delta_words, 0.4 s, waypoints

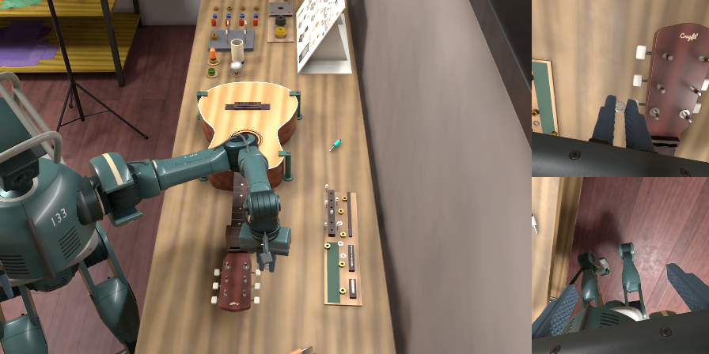R -567 1000 709, 0 100 0, -88 0 -48, 110. L -23 1204 952, 2 100 1, -98 1 19, 13. Base. Camera 2132, -1 69 72, 100 2 0

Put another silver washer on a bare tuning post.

R right 0 L left 51 up 2 near 16 tipaway 0 close 3 B500500500
